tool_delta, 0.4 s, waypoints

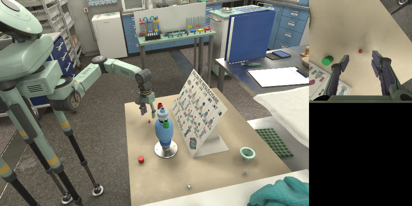R -102 700 912, -1 100 0, -79 -1 62, 63. Base. Camera 767, -5 57 82, 100 10 0

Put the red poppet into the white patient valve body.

R498499534501499500465
